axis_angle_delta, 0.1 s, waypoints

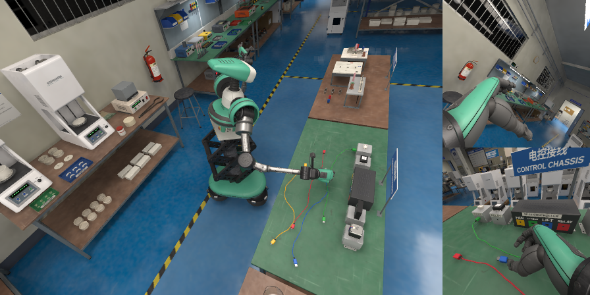R 429 -614 59, 46 54 -70, 76 -65 0, 18, tips 15 24 124, 15 70 125, 7 43 74, -10 40 66, -21 39 60. L 382 528 465, 70 71 -7, 64 -66 -39, 96, tips 15 12 123, 21 -106 124, 4 -106 125, -13 -107 122, -28 -104 102. Base. Camera -220 -1324 1170, 7 73 -68, 95 -26 -18

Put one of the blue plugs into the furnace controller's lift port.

right position: -0.2 -0.2 -1.2; rotation: -0.09 0.11 0.99 3.1; gripper: 1.8; thumb: 0.0 0.1 0.0; index: 0.0 0.0 0.0; middle: 0.0 0.0 0.0; ring: 0.0 0.0 0.0; little: 0.0 0.0 0.0
left position: 0.0 0.1 0.0
base: 0.0 0.1 0.0
